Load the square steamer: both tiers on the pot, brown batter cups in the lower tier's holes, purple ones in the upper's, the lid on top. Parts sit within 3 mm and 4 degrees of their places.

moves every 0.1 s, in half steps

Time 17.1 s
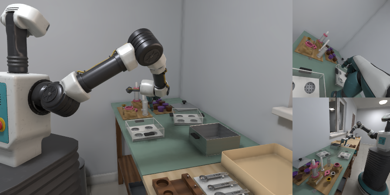C515 R509586541515589544516454587052t515501624i515592625m506544574r490540567l478539560e497507436

hold
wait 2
R496496499499500499500
R494496497
hold
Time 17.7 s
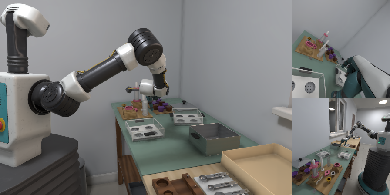C515 R509586541515589543516455588052t515501624i515592625m506544574r490540567l478539560e497507436

hold
hold
R493496487502502504500
R490498476502506507500
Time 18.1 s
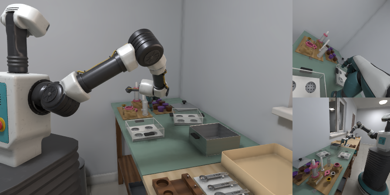C515 R509586540514589543518455587052t515501624i515592625m506544574r490540567l478539560e498507435

R489498468500508508500
R489498468500508508500
R488496469500508508500
R488498469500506508500
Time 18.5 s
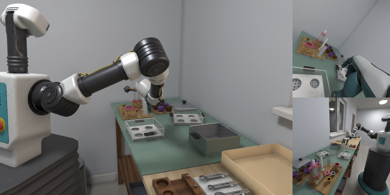C515 R507587534511590543526456586052t515501624i515592625m506544574r490540567l478539560e502515424

R489496471500506508500
R491496469499506510500
R491496469497508509500
R492498468497508509500
